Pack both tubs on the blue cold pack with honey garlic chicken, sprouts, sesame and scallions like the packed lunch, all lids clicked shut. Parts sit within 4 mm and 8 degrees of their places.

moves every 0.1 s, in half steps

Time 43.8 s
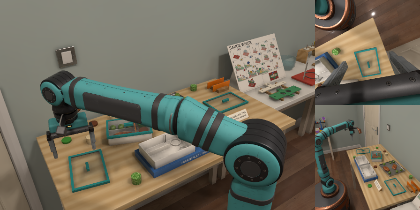C531 R429651430500600500406500467110

R503498499
B501496503
B505486509
B511472518
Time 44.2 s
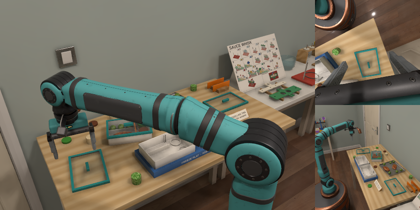C531 R431651430501600500406501466110

B517458527
B521448535
B523442539
B524440541
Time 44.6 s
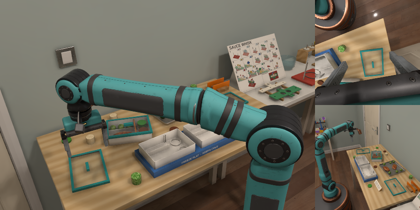C531 R441651433501600500410500457110

B524441539
B522446536
B517455530
B512468522
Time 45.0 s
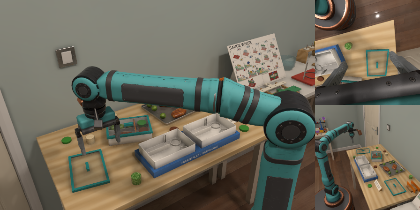C531 R451651436500600500414500449110

B506483512
hold
hold
hold
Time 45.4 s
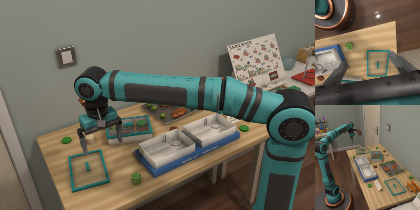C531 R452651436501600500415500447110

hold
hold
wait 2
E507510
E523535
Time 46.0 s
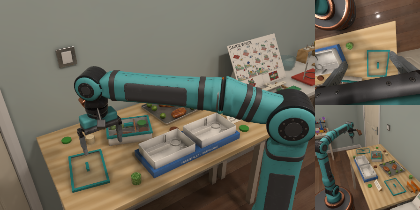C531 R452651436501600500415500448110

E545569
E566601
E578620
E577618
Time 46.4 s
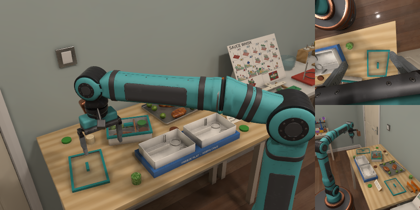C531 R452651436501600500415500448110

E563597
E540562
hold
hold
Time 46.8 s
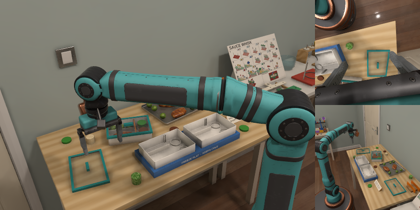C531 R452651436501600500415500448110

hold
hold
hold
hold
R515492521
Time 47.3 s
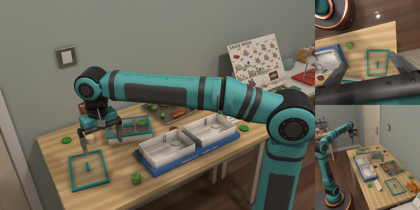C531 R452651436501600500415500448110

R530488547
R552480584
R565474608
R575470626
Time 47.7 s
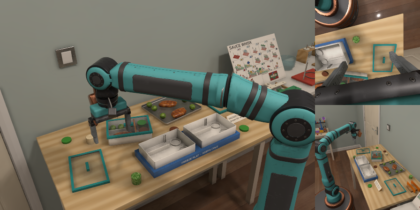C531 R460648451500600499415500448110

R579468631
R578468633
R578468633
R578468633
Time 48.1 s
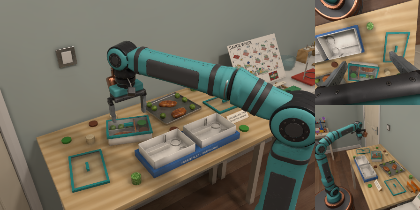C531 R472643473500600499415499448110

R580470634
R577470630
R574472623503498499500
R562476604
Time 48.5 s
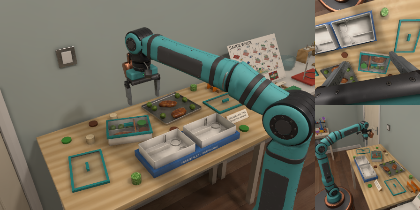C531 R485639495500600499415499447110

R548480579
R528488546
hold
hold
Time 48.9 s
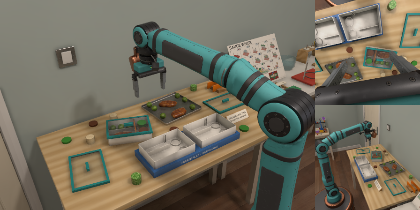C531 R490637504500600500415500447110

hold
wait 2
R502496497
hold
hold
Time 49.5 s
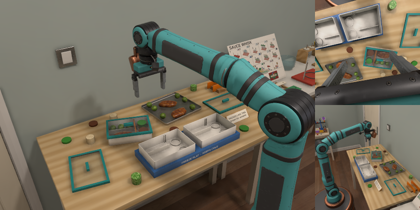C531 R490637503500600500415500447110

R507508519500516500460
R512524541500532500460
R519544573500554500460
R523558594501566498477
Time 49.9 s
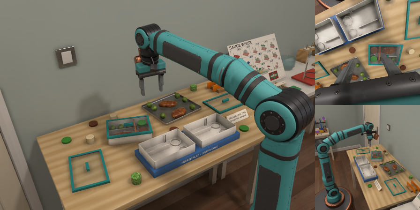C531 R492641511500600500406500465064

R525566609501578498500
R528568613501582498500
R528568613500582498500
R530566612500582498500
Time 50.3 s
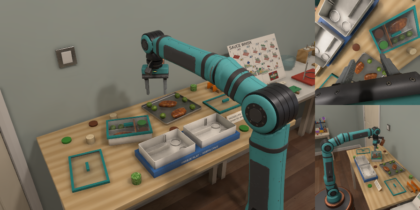C531 R496654530501600499401501513064

R527568612500582496500
R527568613502582498500
R526568613501582497500
R526568613501582497500
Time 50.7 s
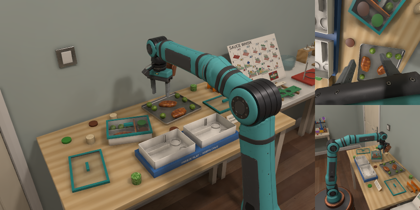C531 R500666550502600498419503558064

R526568613499582498500
R527570612499582498500
R526568611499582499500
R525568611498582499500
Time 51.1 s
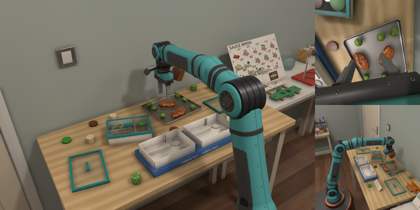C531 R505678570501600495456505590064

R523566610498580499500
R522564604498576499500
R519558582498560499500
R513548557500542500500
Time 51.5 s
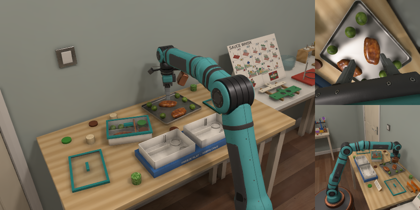C531 R509689587500600493497507600064

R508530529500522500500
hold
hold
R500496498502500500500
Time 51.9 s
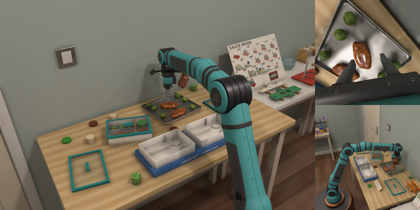C531 R509692590499600493504507600064

hold
hold
R503484482
R509474468
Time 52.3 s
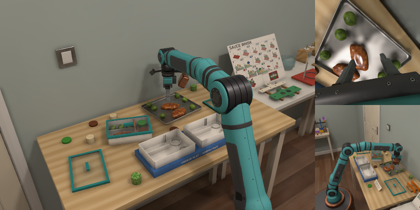C531 R509692589499600494504506600064

R514484453500502498500
R514506455
R509520470
hold
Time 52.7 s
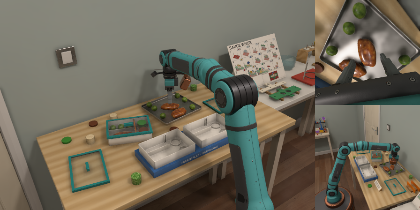C531 R512692582500600494505506600064

hold
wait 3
R502528496
R502556494
R500564494
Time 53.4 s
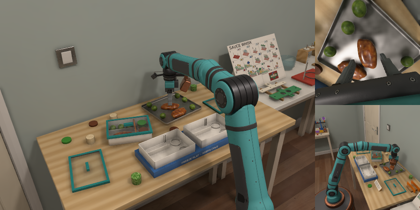C531 R512696582500600494505506600064

R500544496
R500518496
hold
R500500498
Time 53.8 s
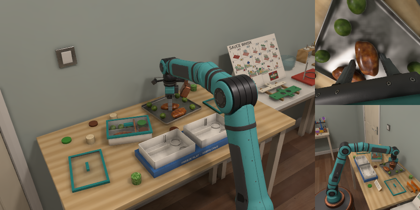C531 R512702581500600494505506600064

hold
hold
R500498498500500502497
R500496498500500502496
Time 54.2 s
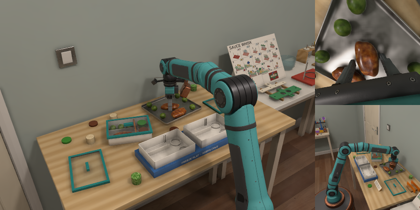C531 R512703582499600494505506600060

hold
R500496498500500500497
hold
R500498498500500500497
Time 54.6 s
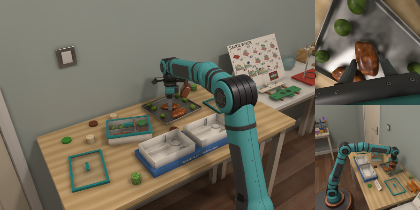C531 R512702582499600494505506600055

hold
hold
R500498498502500500497
hold
hold
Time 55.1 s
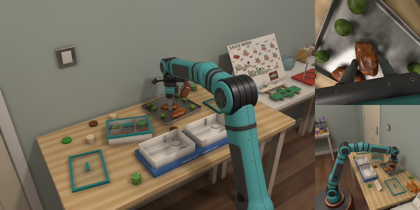C531 R512702582499600494505506600053

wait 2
R502470494
R507440484500496500500
R522408453500490500500
R538400418498482500500
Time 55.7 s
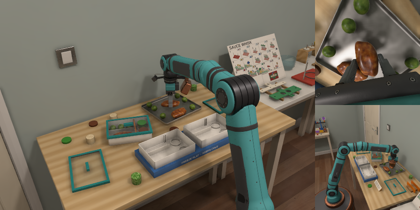C531 R513695579499600494503506600053

R555412384498476500500
R564434366496472500500
R570458357496468500500
R572472351496468498500
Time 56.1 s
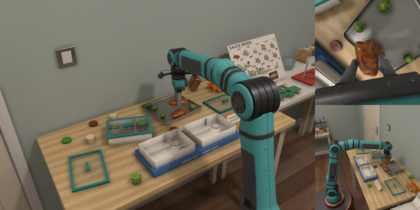C531 R523683558500600492487508599053

R574484350496466498500
R574490349496468497500
R574494349496466499500
R574496351496468499500
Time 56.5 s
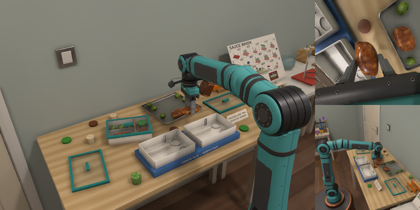C531 R535681533503600491468509594053

R573496354496468499500
R567500363496470499500
R553506392496476498500
R536512424496484498500
